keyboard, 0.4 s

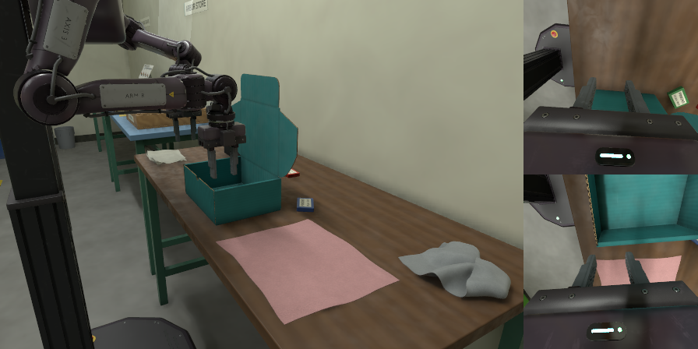R -99 293 867, 1 100 0, 87 -1 49, 45. L -265 282 1207, 0 100 0, 87 0 49, 45. Base. Camera 446, 0 33 94, 100 0 0

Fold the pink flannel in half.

R> s1 B 4 -121 0.0
